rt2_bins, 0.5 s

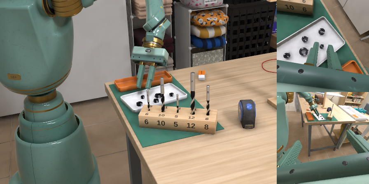R 436 -97 293, -20 94 -27, 88 30 38, 110. L 241 560 46, 66 -6 -75, -9 -100 0, 21. Camera 1251 901 548, -84 -30 -44, -30 95 -7

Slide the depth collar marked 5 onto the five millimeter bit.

0 128 128 128 128 128 128 0 138 127 111 128 128 128 206
